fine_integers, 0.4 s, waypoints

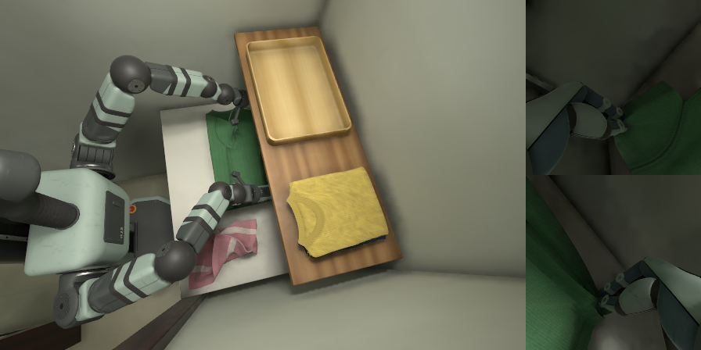R 631 51 42, 27 1 -96, 96 7 27, 0, tips 12 30 105, 19 39 104, 3 40 105, -10 38 102. L 641 364 102, 33 3 -95, -94 -6 -33, 0, tips 11 -31 106, 19 -39 105, 2 -39 106, -11 -38 102. Base. Camera 473 -165 965, 14 30 -94, 98 -14 10
63067,5143,4217,19994,21505,2912,0,1224,3000,10526,1906,3920,10447,327,3961,10542,-1023,3805,10235,64057,36411,10164,-21029,19653,-3259,0,1110,-3070,10553,1932,-3923,10452,191,-3912,10563,-1062,-3834,10239,0,0,0

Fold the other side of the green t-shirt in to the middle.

62666,5094,4488,19979,21479,3011,0,1501,5109,9713,1602,2903,9944,396,3384,10228,-1022,3870,10232,63320,36397,10738,-20973,19611,-3280,0,1482,-5358,9661,1578,-2890,9936,360,-3330,10244,-1061,-3825,10239,-21,-2,1
